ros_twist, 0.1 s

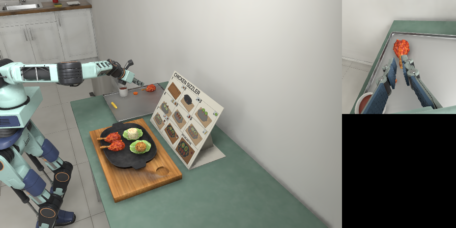R 609 353 88, 51 58 -63, 75 -66 -1, 15. Base. Camera 697 -1159 807, 6 85 -53, 100 -7 -1

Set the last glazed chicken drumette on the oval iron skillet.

twist: {linear: {x: -0.002, y: 0.008, z: -0.005}, angular: {x: 0.00, y: 0.00, z: 0.00}}
gripper: {position: 0.015}
cmd_vel: {linear: {x: 0.000, y: 0.000}, angular: {z: 0.00}}
